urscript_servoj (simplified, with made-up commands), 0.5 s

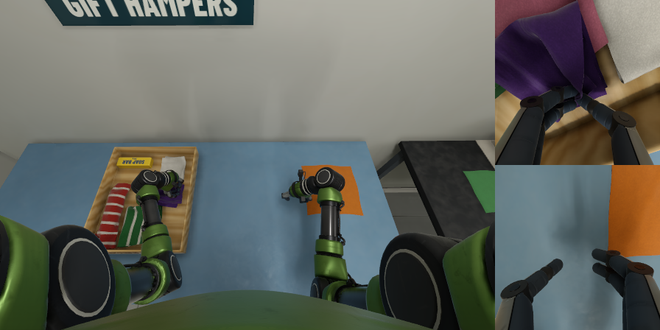R joints 10 -10 106 40 -97 83, 416 -205 101, 9 -1 -100, 0 -100 1, 42, tips 0 -30 146, 12 29 146, -12 29 146. L joints 25 0 84 38 -66 110, 480 335 32, 1 -1 -100, 82 -57 1, 0, tips 0 7 143, 12 -8 145, -12 -8 145. Torso joints 761. Base. Head 0 60. Camera 99 0 950, 49 0 -87, 0 -100 0
right: servoj([0.1696, -0.1688, 1.8422, 0.7013, -1.6903, 1.4454])
right: rq_move(171)
right: set_thumb([0.000, -0.030, 0.146])
right: set_index([0.012, 0.029, 0.146])
right: set_middle([-0.012, 0.029, 0.146])
left: servoj([0.4319, -0.0038, 1.4710, 0.6656, -1.1506, 1.9251])
left: rq_move(255)
left: set_thumb([0.000, 0.007, 0.143])
left: set_index([0.012, -0.008, 0.145])
left: set_middle([-0.012, -0.008, 0.145])
set_torso([0.761])
set_base([0.000, 0.000, 0.0000])
set_head([-0.0008, 1.0516])

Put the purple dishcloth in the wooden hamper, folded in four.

right: rq_move(170)
right: set_thumb([0.000, -0.029, 0.146])
right: set_index([0.012, 0.028, 0.146])
left: servoj([0.4226, 0.0026, 1.4859, 0.6578, -1.1620, 1.9474])
left: set_thumb([0.000, 0.005, 0.143])
left: set_index([0.012, -0.005, 0.144])
left: set_middle([-0.012, -0.006, 0.144])
set_base([0.000, 0.000, -0.0001])
set_head([-0.0020, 1.0513])
